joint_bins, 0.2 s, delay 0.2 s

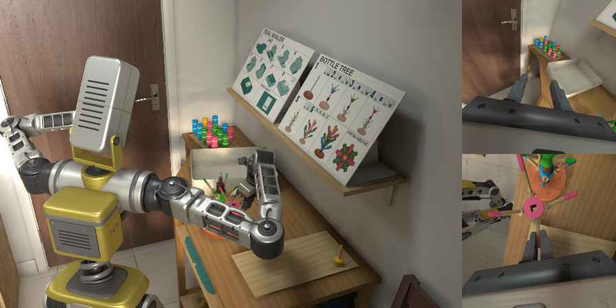R joints 104 112 -89 128 -74 91 -42, 266 -391 219, 15 25 -95, 87 -49 1, 7. L joints 100 52 -74 136 -130 86 74, 462 142 377, 88 -12 -46, -13 -99 0, 46. Torso joints 395. Base. Camera -888 -609 1047, 86 20 -47, 24 -97 1

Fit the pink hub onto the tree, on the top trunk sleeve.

134 98 150 128 137 140 188 1 128 128 128 128 128 128 128 108 128 128 128 128
